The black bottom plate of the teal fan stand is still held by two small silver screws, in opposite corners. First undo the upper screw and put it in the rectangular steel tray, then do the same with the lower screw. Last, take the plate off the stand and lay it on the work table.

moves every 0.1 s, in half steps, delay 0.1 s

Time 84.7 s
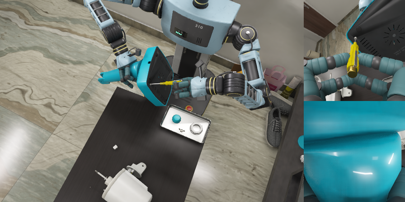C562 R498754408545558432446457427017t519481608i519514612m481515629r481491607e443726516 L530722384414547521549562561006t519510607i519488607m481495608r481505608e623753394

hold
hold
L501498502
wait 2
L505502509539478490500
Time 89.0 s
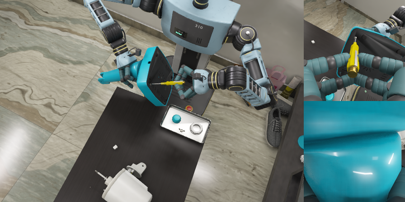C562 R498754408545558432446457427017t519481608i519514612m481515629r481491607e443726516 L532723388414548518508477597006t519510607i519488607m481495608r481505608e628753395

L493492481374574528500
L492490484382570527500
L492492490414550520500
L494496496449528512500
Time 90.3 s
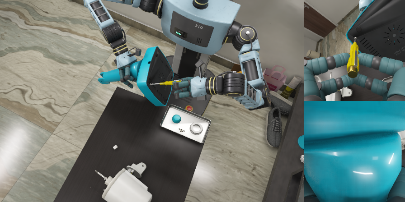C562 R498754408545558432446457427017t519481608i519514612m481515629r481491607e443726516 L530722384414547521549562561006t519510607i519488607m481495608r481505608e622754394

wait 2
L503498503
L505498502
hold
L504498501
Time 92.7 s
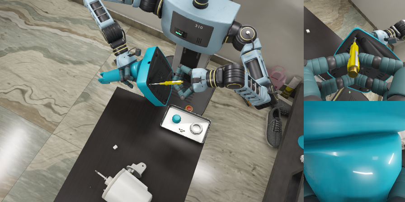C562 R498754408545558432446457427017t519481608i519514612m481515629r481491607e443726516 L531722391414549517484443580006t519510607i519488607m481495608r481505608e629751395

L493478515631422468500
L491478510631422468500
L489478506630424470500
L489478500630422470500e483474495
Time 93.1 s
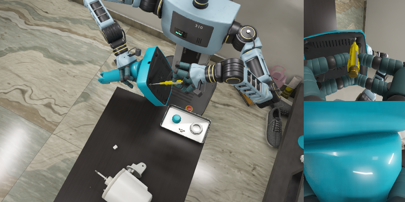C562 R498754408545558432446457427017t519481608i519514612m481515629r481491607e443726516 L530719393416551518450414511006t519510607i519488607m481495608r481505608e629746394

L488478496630422470500
L488480491623426470500
L493486492591446480500
L497492497553468487500
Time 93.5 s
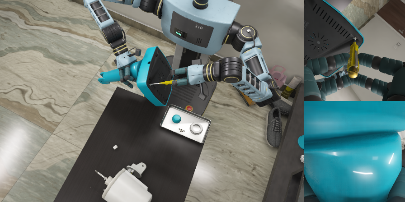C562 R498754408545559433446457427017t519481608i519514612m481515629r481491607e443727515 L528716391417552519449442437006t519510607i519488607m481495608r481505608e626742393

L500496500
hold
hold
hold
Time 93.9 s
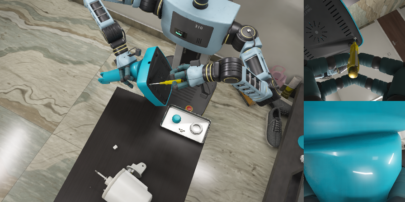C562 R498754408545559433446457427017t519481608i519514612m481515629r481491607e443727515 L527715391417552520453455424006t519510607i519488607m481495608r481505608e626740393

L506498504489508504500
L510500505471518508500
L515504507440536515500
L519508510410552522500
L519512510390564525500
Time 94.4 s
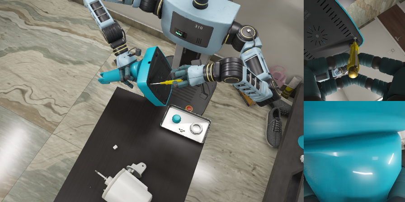C562 R498754408545558432447457427017t519481608i519514612m481515629r481491607e443727515 L528716391417552520449444435006t519510607i519488607m481495608r481505608e626741393

L516516509380570528500
L514518503377572530500
L513520500377574530500
L511520496376574528500
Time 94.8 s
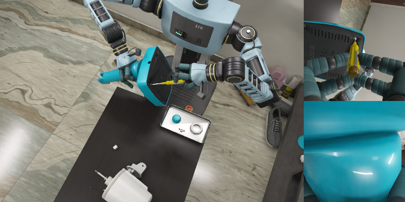C562 R498754408545558432446457427017t519481608i519514612m481515629r481491607e443727516 L531718392416551517448414500006t519510607i519488607m481495608r481505608e628745394

L512518491374574528500
L509516488374574528500
L505514485375574530500
L501510480377574530500
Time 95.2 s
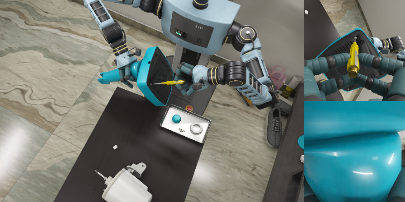C562 R498754408545558432446457427017t519481608i519514612m481515629r481491607e443727516 L532721391415549517476434571006t519510607i519488607m481495608r481505608e629750394

L501508478377574530500
L498502477375572530500
L496498478375572530500
L493494481375574530500
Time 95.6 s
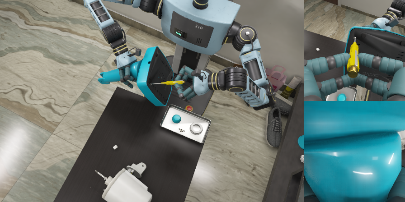C562 R498754408545558432446457427017t519481608i519514612m481515629r481491607e443727516 L532723387414547519518494598006t519510607i519488607m481495608r481505608e627754395

L492490484380570528500
L492492490412552521500
L494496496
hold
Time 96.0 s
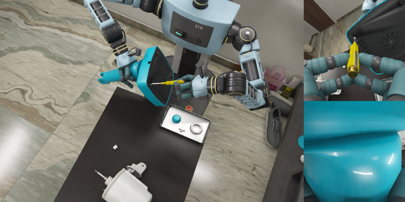C562 R498754408545558432446457427017t519481608i519514612m481515629r481491607e443727516 L531722384414547521547555569006t519510607i519488607m481495608r481505608e623754394

hold
hold
L501498502498500501500
hold
hold
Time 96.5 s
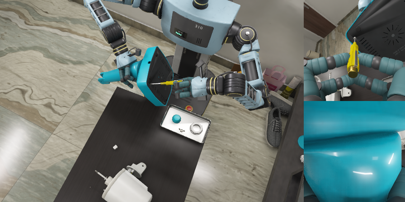C562 R498754408545558432446457427017t519481608i519514612m481515629r481491607e443727516 L530722384414547521549562561006t519510607i519488607m481495608r481505608e622754394

L499500503
L497502503
hold
hold
hold
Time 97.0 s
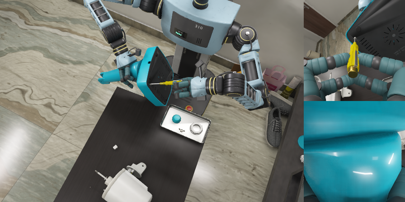C562 R498754408545558432446457427017t519481608i519514612m481515629r481491607e443727516 L530722384414547521549562561006t519510607i519488607m481495608r481505608e622754394

L505504509539476490500
L507506514578454480500
L509506520609434473500
L509504524623428470500
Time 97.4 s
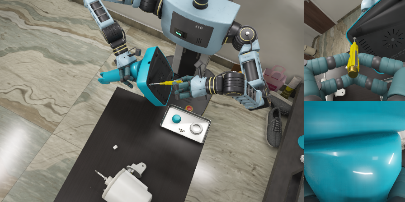C562 R497754408545558432446457427017t519481608i519514612m481515629r481491607e443727516 L530722385414547520544550575006t519510607i519488607m481495608r481505608e623754394

L508500527628424471500
L506496528630424470500
L503494526631422470500
L500488523631422470500
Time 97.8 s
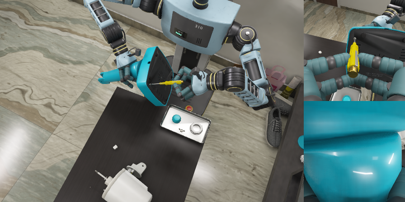C562 R498754408545558432446457427017t519481608i519514612m481515629r481491607e443727516 L531723388414548518511483598006t519510607i519488607m481495608r481505608e627753395

L497484522631422470500
L496482518631424470500
L492480513630424470500
L491478510630424470500
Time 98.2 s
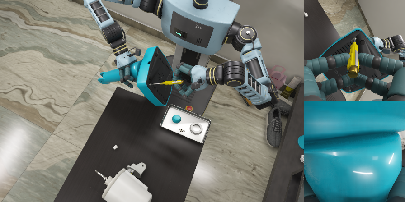C562 R498754408545558432446457427017t519481608i519514612m481515629r481491607e443727516 L531721392415550517468425558006t519510607i519488607m481495608r481505608e629749394

L489478504630422470500
L489478500631422470500
L488478496631422470500
L488482491623426470500
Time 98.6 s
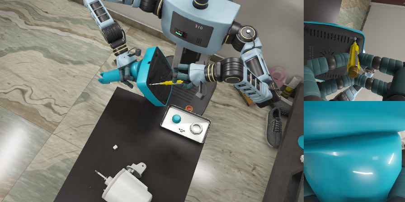C562 R498754408545558432446457427017t519481608i519514612m481515629r481491607e443727516 L529718392416552518446418480006t519510607i519488607m481495608r481505608e628744394

L493486492590446478500
L497492497553468487500
hold
L501498502
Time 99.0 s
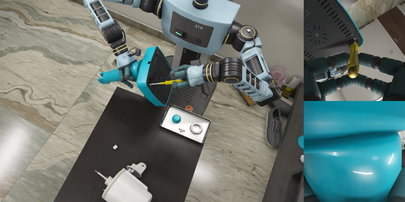C562 R498754408545559432446457427017t519481608i519514612m481515629r481491607e443727515 L528716391417552520452452427006t519510607i519488607m481495608r481505608e626740393

hold
hold
L505498502487508505500
L510500505471518508500
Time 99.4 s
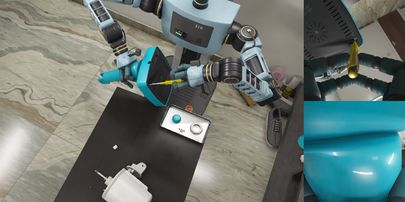C562 R498754408545559432446457427017t519481608i519514612m481515629r481491607e443727516 L528715391417552520453455424006t519510607i519488607m481495608r481505608e626740393

L515504507440536515500
L519508510410552522500e503524501
Ri500486488r500516469 L519512510390564525500
L516518509380570526500
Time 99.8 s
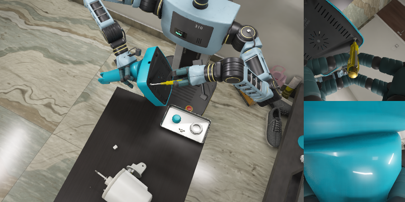C562 R498754408545558432446457427017t519481608i519514612m481515629r481491607e443727516 L529716392416552519447434447006t519510607i519488607m481495608r481505608e627742393

L514520503376572528500
L513520500377574530500
L512520493377574530500
L509518490376574528500
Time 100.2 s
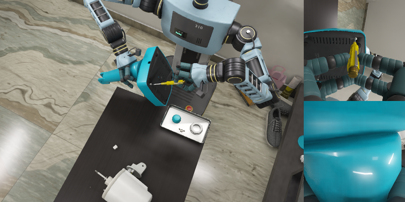C562 R498754408545558432446457427017t519481608i519514612m481515629r481491607e443726516 L531719392415551517453414520006t519510607i519488607m481495608r481505608e628747394

L508516487374574528500
L505514483374574528500
L504510482375574530500
L501506480377574530500
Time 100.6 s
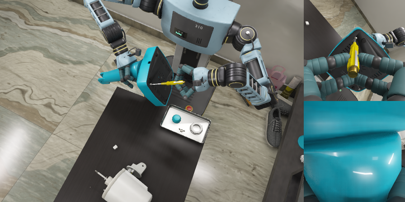C562 R498754408545558432446457427017t519481608i519514612m481515629r481491607e443726516 L533722390414549517486446583006t519510607i519488607m481495608r481505608e629752395

L497502480377574530500
L494498479375574530500
L491492482375574530500
L492490484380568528500
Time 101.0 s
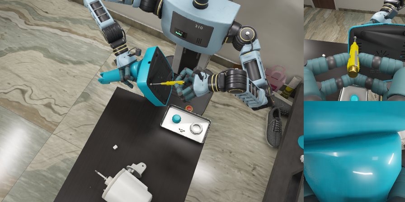C562 R498754408545558432446457427017t519481608i519514612m481515629r481491607e443726516 L532723386414547520528511595006t519510607i519488607m481495608r481505608e626754395

L492492490412550521500
hold
L497498499
hold
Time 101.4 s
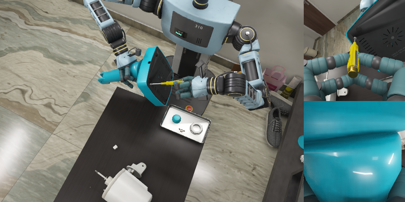C562 R498754408545558432446457427017t519481608i519514612m481515629r481491607e443726516 L531722384414547521548560564006t519510607i519488607m481495608r481505608e622754394

hold
L501498504498500501500
hold
hold
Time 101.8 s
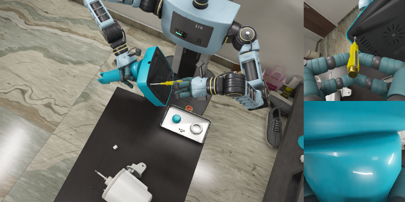C562 R498754408545558432446457427017t519481608i519514612m481515629r481491607e443726516 L530722384414547521549562561006t519510607i519488607m481495608r481505608e622754394

hold
L501500502
hold
L499502503
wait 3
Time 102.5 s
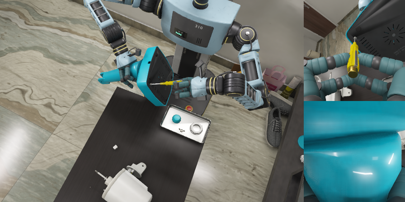C562 R498754408545558432446457427017t519481608i519514612m481515629r481491607e443726516 L530722384414547521549562561006t519510607i519488607m481495608r481505608e622754394

L505502509539478490500
L507506514579454482500
L510508522610436475500
L509506526624428472500
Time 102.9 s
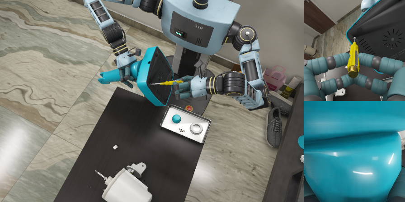C562 R498754408545558432446457427017t519481608i519514612m481515629r481491607e443726516 L530722385414547520544550575006t519510607i519488607m481495608r481505608e623755394

L509502526630426470500
L506496528631424470500
L503492526631424468500
L501486525631424468500
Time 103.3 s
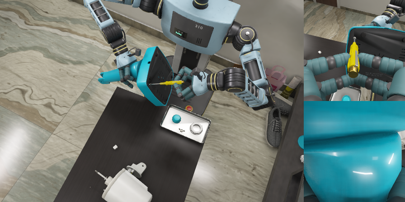C562 R498754408545558432446457427017t519481608i519514612m481515629r481491607e443726516 L532723388414547518511483598006t519510607i519488607m481495608r481505608e628754395

L497484522629424468500
L494480519630422470500e494474496
L493478515630422470500
L491476510631422470500
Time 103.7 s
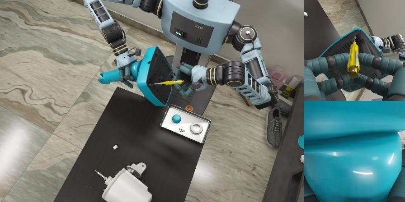C562 R498754408545558432446457427017t519481608i519514612m481515629r481491607e443726516 L531721392415550517468426559006t519510607i519488607m481495608r481505608e629750394

L489476504631424470500
L487476500631424470500
L487478494631422470500
L488482491623426470500
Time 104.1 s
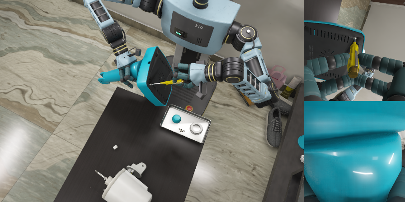C562 R498754408545559433446457427017t519481608i519514612m481515629r481491607e443726515 L529717393416551518446418480006t519510607i519488607m481495608r481505608e627745393

L493486492590446478500
L497492497553468487500
hold
hold
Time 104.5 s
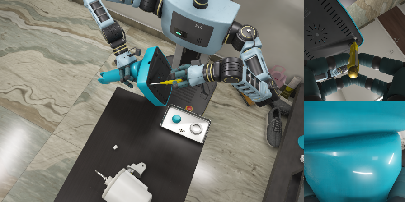C562 R498754408545559433446457427017t519481608i519514612m481515629r481491607e443726516 L528715391417552520452452427006t519510607i519488607m481495608r481505608e625741393

hold
hold
L505498502486508503500
L510498505469518507500
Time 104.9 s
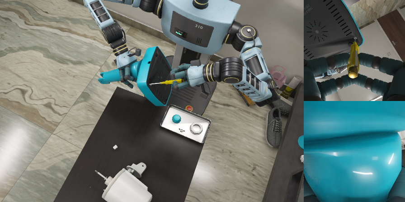C562 R498754408545559433446457427017t519481608i519514612m481515629r481491607e443726516 L528715391417552520453455424006t519510607i519488607m481495608r481505608e625741393

L515502507440536515500
L519508510412552521500
L519514510391564527500
L518518508380570528500
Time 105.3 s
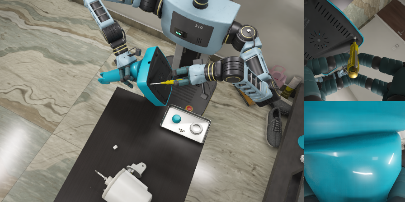C562 R498754408545558432446457427017t519481608i519514612m481515629r481491607e443726516 L529716392417552519447434447006t519510607i519488607m481495608r481505608e627742393

L515520505377572530500
L513520500376574528500
L511520494376574528500
L509518490374574528500
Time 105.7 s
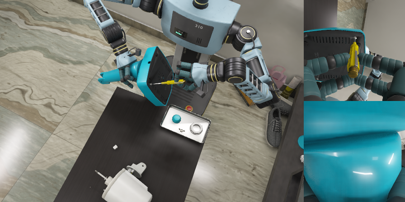C562 R498754408545558432446457427017t519481608i519514612m481515629r481491607e443726516 L532719392415551517453414520006t519510607i519488607m481495608r481505608e629747394

L508518487375574530500
L507514483375574530500
L504510482377574530500
L501506478377574530500
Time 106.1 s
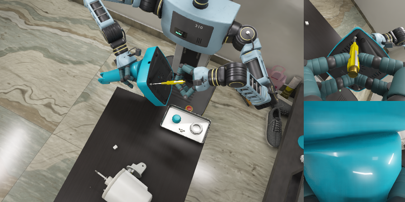C562 R498754408545558432446457427017t519481608i519514612m481515629r481491607e443726516 L533722390414549517486446583006t519510607i519488607m481495608r481505608e629752395

L497502480374572528500
L494498479375572530500
L493494481375572530500
L491492482380570528500
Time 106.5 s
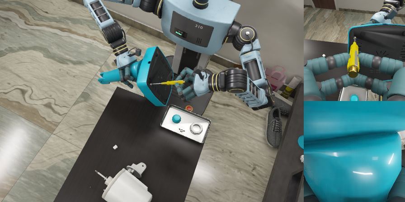C562 R498754408545558432446457427017t519481608i519514612m481515629r481491607e443726516 L532722387414547519527511595006t519510607i519488607m481495608r481505608e626754395

L492492490412552521500
L494494496449530512500
hold
hold
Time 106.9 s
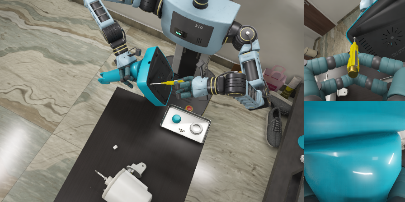C562 R498754408545558432446457427017t519481608i519514612m481515629r481491607e443726516 L531722384414547521548560564006t519510607i519488607m481495608r481505608e622754394

hold
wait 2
L499500503
L497502503
hold
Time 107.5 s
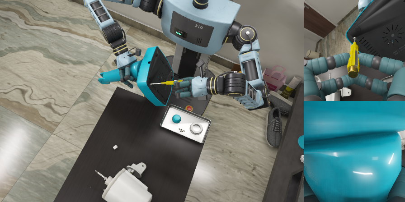C562 R498754408545558432446457427017t519481608i519514612m481515629r481491607e443726516 L531722384414547521549562561006t519510607i519488607m481495608r481505608e622754394

L499500503498500501500
hold
hold
hold
L505502509539476490500
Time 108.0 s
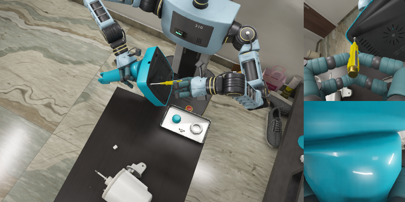C562 R498754408545558432446457427017t519481608i519514612m481515629r481491607e443726516 L530722384414547521549562561006t519510607i519488607m481495608r481505608e622754394

L507506514579454482500
L509506520612434475500i499519483e518506504
L509504524624428472500
L507500525630424470500
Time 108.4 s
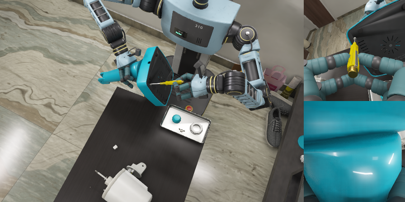C562 R498754408545558432446457427017t519481608i519514612m481515629r481491607e443726516 L531723386414547520539536585006t519510607i519488607m481495608r481505608e624755394

L505498526630424470500
L503492526631424470500
L500488523631424470500
L497484522631424470500
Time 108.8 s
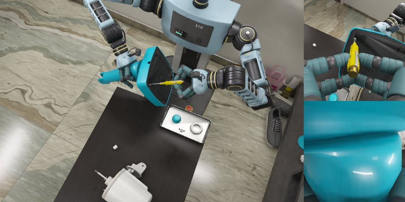C562 R498754408545558433446457427017t519481608i519514612m481515629r481491607e443726516 L532722389414548518500465594006t519510607i519488607m481495608r481505608e627754395

L495482517631424468500
L492478513629424468500
L491478510629422468500
L489478504630422470500
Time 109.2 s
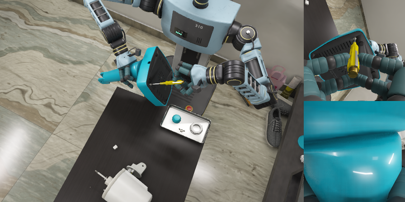C562 R498754408545558432446457427016t519481608i519514612m481515629r481491607e443726516 L531720392415550518460418541006t519510607i519488607m481495608r481505608e627749394

L489478500631422470500
L489480493631422470500
L490482491624426472500
L493488492590446478500
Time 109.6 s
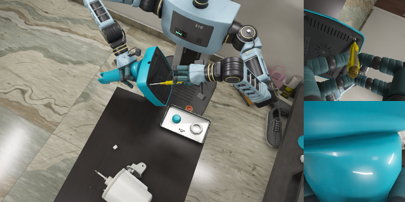C562 R498754408545559432446457427016t519481608i519514612m481515629r481491607e443726516 L529717392417552519445426461006t519510607i519488607m481495608r481505608e626744393

L497492497553468487500
hold
L501498502
hold
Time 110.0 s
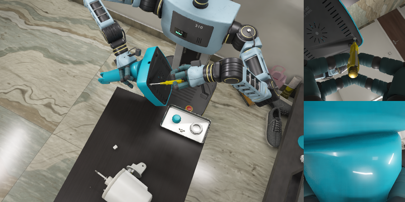C562 R498754408545559433446457427016t519481608i519514612m481515629r481491607e443726516 L528715391417552520453454425006t519510607i519488607m481495608r481505608e625741393

Rt500511492i500487489
L503500501498502501500
L506498504487508505500
L510498505471518508500
